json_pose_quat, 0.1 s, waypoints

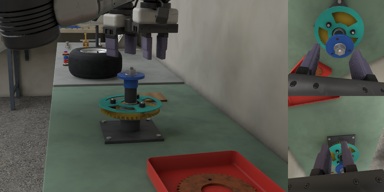R 504 -334 271, 0 0 -100, -97 -24 0, 23. L 430 -133 244, 0 0 -100, 72 69 0, 60. Base. Camera 419 -1238 418, 7 96 -27, 100 -6 3
{"right": {"position": [0.504, -0.334, 0.271], "rotation": [0.001, 0.786, -0.618, 0.002], "gripper": 0.023}, "left": {"position": [0.430, -0.133, 0.244], "rotation": [0.002, 0.392, 0.920, 0.000], "gripper": 0.060}, "base": [0.000, 0.000, 0.000]}

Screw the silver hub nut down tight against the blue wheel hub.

{"right": {"position": [0.505, -0.334, 0.271]}, "left": {"position": [0.331, -0.117, 0.264], "rotation": [0.000, 0.392, 0.920, 0.001]}}
